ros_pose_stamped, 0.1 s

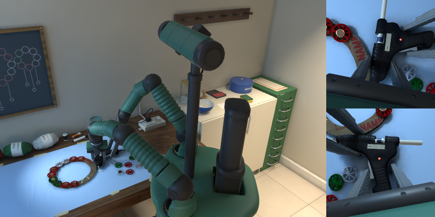R 511 -292 19, 32 27 -91, 64 -77 0, 53. L 548 -203 26, 8 -25 -97, -95 -31 0, 47. Base. Camera 27 1017 1017, 11 -88 -46, -99 -13 1
right_pose: {position: {x: 0.5108, y: -0.2916, z: 0.0192}, orientation: {x: -0.919, y: -0.332, z: -0.201, w: 0.075}}
right_gripper: {position: 0.0527}
left_pose: {position: {x: 0.5477, y: -0.2028, z: 0.0263}, orientation: {x: 0.803, y: -0.581, z: 0.106, w: 0.077}}
left_gripper: {position: 0.0467}
base: {forward: 0.0000, left: 0.0000, turn_left: 0.000}

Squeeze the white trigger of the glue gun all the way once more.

right_pose: {position: {x: 0.5113, y: -0.2910, z: 0.0194}, orientation: {x: -0.918, y: -0.332, z: -0.204, w: 0.075}}
right_gripper: {position: 0.0495}
left_pose: {position: {x: 0.5469, y: -0.2037, z: 0.0266}, orientation: {x: 0.802, y: -0.583, z: 0.106, w: 0.078}}
left_gripper: {position: 0.0369}
base: {forward: 0.0001, left: 0.0002, turn_left: 0.000}
